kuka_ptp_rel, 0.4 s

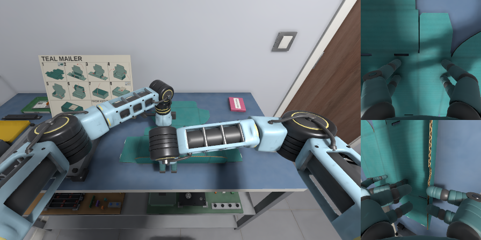R joints 81 13 -93 109 -127 91 97, 429 39 910, 46 1 -89, -89 0 -46, 22, tips 19 -22 109, 19 16 103, -19 17 103, -19 -23 109. L joints 78 12 -84 58 -102 87 46, 564 67 867, 0 0 -100, 100 0 0, 78, tips 19 47 131, 19 -47 131, -19 -52 131, -19 49 131. Torso joints 677. Base. Head 0 45. Camera 127 0 1381, 71 0 -70, 0 -100 0

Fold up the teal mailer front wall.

R: PTP_REL {A1 -0.62, A2 10.56, A3 -0.62, A4 6.37, A5 -1.15, A6 -4.27, A7 -2.32}
R: GRIP(29.1)
R: SET_index({index_x 0.0, index_y 4.3, index_z 2.7})
R: SET_middle({middle_x 0.0, middle_y 3.2, middle_z 3.0})
L: PTP_REL {A1 0.02, A2 0.29, A3 0.01, A4 0.61, A5 -0.04, A6 0.05, A7 0.31}
L: GRIP(85.6)
L: SET_index({index_x 0.0, index_y -2.4, index_z -0.5})
L: SET_middle({middle_x 0.0, middle_y 3.7, middle_z 0.3})
SET_base({forward 0.3, left 0.0, turn_left 0.01})
